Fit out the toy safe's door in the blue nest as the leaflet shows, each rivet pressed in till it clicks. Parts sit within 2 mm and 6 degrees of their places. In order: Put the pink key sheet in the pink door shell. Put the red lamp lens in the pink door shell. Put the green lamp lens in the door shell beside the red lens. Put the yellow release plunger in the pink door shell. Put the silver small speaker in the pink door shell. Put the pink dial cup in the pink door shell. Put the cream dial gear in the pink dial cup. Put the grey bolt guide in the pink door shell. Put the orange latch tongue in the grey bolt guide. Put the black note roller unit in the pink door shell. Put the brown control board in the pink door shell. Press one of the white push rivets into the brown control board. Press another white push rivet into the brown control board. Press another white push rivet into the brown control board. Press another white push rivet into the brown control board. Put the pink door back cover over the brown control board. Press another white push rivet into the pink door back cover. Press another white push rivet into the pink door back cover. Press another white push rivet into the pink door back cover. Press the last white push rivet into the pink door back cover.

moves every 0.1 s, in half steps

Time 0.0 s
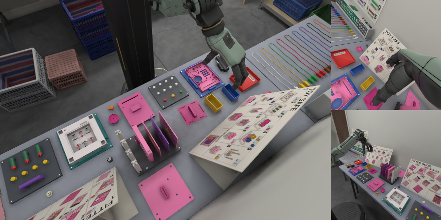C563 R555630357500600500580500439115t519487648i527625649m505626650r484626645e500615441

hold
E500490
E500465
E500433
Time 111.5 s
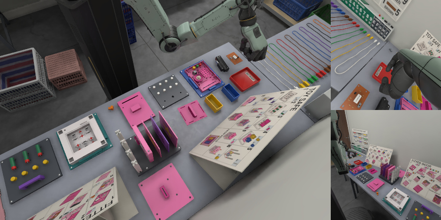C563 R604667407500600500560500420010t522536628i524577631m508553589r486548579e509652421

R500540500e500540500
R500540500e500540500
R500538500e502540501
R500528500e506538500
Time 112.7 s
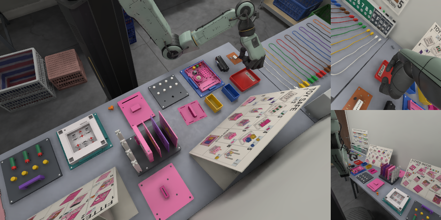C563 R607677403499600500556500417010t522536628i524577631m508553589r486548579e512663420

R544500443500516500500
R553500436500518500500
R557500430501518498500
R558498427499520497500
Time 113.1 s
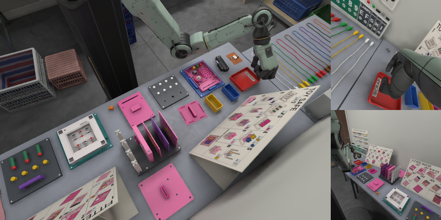C563 R619677388499600500544501410010t522536628i524577631m508553589r486548579e523657415

R556498426498520499500
R558498427499520497500
R558500429499520497500
R558500429499520497500
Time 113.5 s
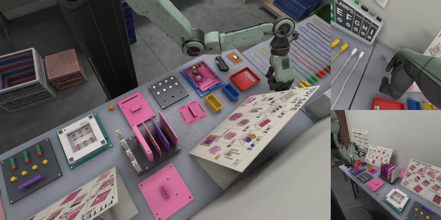C563 R632677371499600500530501404010t522536628i524577631m508553589r486548579e536647409

R555498430499520497500
R548498438499518497500
R541498448499514497500
R531498464499510497500
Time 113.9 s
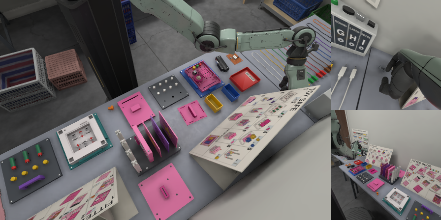C563 R642676358499600500517500402010t522536628i524577631m508553589r486548579e547633402

R520498477499506497500
R510500489
hold
R500500500500502500500
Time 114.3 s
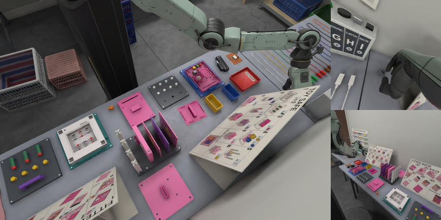C563 R643676356500600500515500401010t522536628i524577631m508553589r486548579e550628401

hold
hold
hold
hold
R499506491
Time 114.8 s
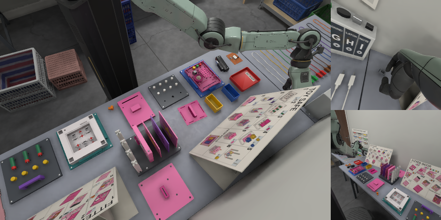C563 R643676356500600500515500401010t522536628i524577631m508553589r486548579e550628401

R496512482
R492518474
R491522470501502498500
R492526468
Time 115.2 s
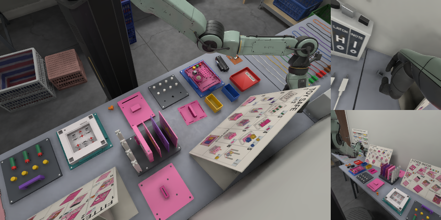C563 R642681350500600500514500401010t522536628i524577631m508553589r486548579e549629398

R494526473
R496526482
R497526491
R499520497
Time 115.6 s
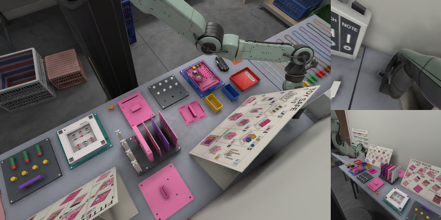C563 R641687346500600500514500401010t522536628i524577631m508553589r486548579e548629396

R500514500
hold
R500502500
hold
hold
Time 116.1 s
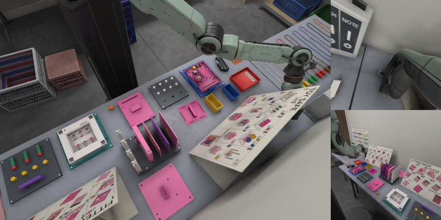C563 R641688346501600500514500401010t522536628i524577631m508553589r486548579e548629396

Rt500502500i500498500
Rt500505500i500495500
hold
Ri501495500
Ri501495500
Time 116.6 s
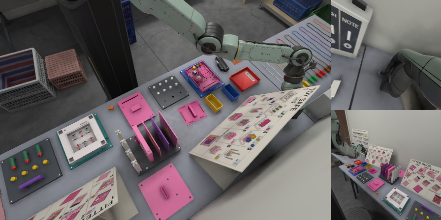C563 R641688346501600500514500401003t522540629i524572631m508553589r486548579e548629396

Ri501495500
Rt500499500i500498500
Rt500501499i500498499
Rt501504498i501497498m500500497r500500497
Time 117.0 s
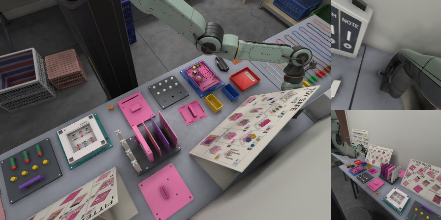C563 R641688346501600500514500401002t522540629i524569631m508553589r486548579e548629396

Rt501506497i501495497m500500496r500500496
hold
Rt501507497i501493497m500500496r500500497
Rm500500496r500500497
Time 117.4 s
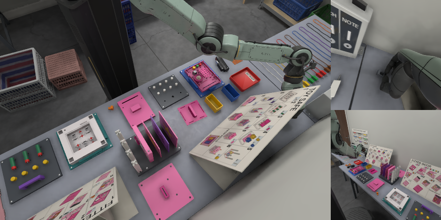C563 R641688346501600500514500401002t522540628i525569631m508553585r486548575e548629396

Rm500500496r500500497
Rm500500496r500501497
R500498500m500500496r500501497
R499490502
